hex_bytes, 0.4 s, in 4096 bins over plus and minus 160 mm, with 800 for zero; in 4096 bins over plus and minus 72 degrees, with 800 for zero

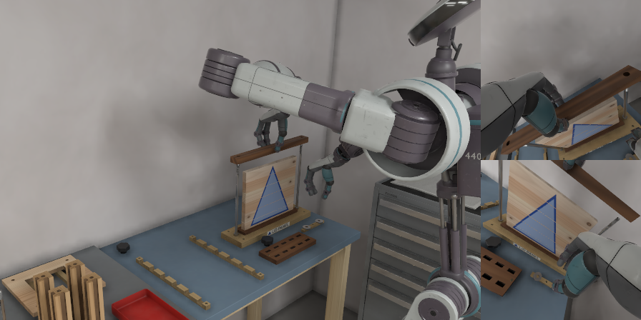R 317 739 1745, 0 100 -1, -72 1 69, 34, tips 21 31 153, 30 85 154, 6 85 154. L 132 560 1757, 0 100 1, 71 0 -71, 30, tips 21 -33 153, 29 -83 154, 5 -84 154. Base. Camera 894, 1 33 94, 100 -3 0

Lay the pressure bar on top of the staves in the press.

800800800800800800B6080080080080080080080080080080180086F800800800DEE800800800800800800800800800800800800
